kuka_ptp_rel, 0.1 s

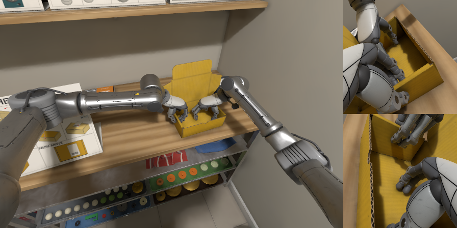R joints 49 27 -30 78 74 -81 -47, 702 -112 17, 1 1 -100, 10 99 1, 66, tips 12 8 133, 26 90 135, 7 90 135, -11 44 69. L joints 65 43 -72 104 68 -48 11, 638 24 55, 0 0 -100, -43 90 0, 12, tips 17 -38 132, 25 -65 134, 8 -66 133, -11 -47 60. Torso joints 744. Base. Head 5 44. Camera 131 8 587, 72 6 -70, 9 -100 0

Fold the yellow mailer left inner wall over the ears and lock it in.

R: GRIP(64.0)
L: PTP_REL {A1 1.97, A2 -1.67, A3 -1.01, A4 -2.02, A5 2.15, A6 -3.43, A7 -0.29}
L: GRIP(0.0)
L: SET_middle({middle_x -0.1, middle_y -1.0, middle_z 0.8})
